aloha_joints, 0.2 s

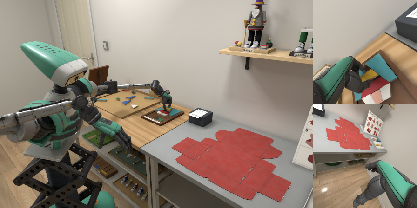R joints 47 116 -11 138 99 -61 44, 404 -290 226, 0 0 -100, 100 0 0, 96, tips 15 -12 123, 21 106 124, 4 106 125, -13 107 122, -28 104 102. L joints 69 63 -53 85 42 -81 65, 608 473 49, -2 1 -100, -67 -74 1, 11, tips 15 -29 124, 15 -66 125, 7 -45 63, -10 -42 56, -22 -41 51. Torso joints 175. Base. Camera 624 -1036 725, -6 92 -39, 100 5 -3
[1.213, 1.100, -0.917, 1.489, 0.727, -1.419, 1.137, 0.12, 0.015, -0.029, 0.124, 0.015, -0.066, 0.125, 0.007, -0.045, 0.063, -0.010, -0.042, 0.056, -0.022, -0.041, 0.051, 0.817, 2.032, -0.199, 2.413, 1.723, -1.072, 0.767, 1.00, 0.015, -0.012, 0.123, 0.021, 0.106, 0.124, 0.004, 0.106, 0.125, -0.013, 0.107, 0.122, -0.028, 0.104, 0.102, 0.175, 0.000, 0.000, 0.000]

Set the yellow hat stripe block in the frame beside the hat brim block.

[1.200, 1.107, -0.912, 1.497, 0.734, -1.409, 1.156, 0.00, 0.016, -0.040, 0.121, 0.017, -0.056, 0.123, 0.007, -0.045, 0.063, -0.010, -0.042, 0.056, -0.021, -0.041, 0.052, 0.817, 2.032, -0.199, 2.413, 1.723, -1.073, 0.767, 1.00, 0.015, -0.012, 0.123, 0.021, 0.106, 0.124, 0.004, 0.106, 0.125, -0.013, 0.107, 0.122, -0.028, 0.104, 0.102, 0.175, 0.000, 0.000, 0.000]
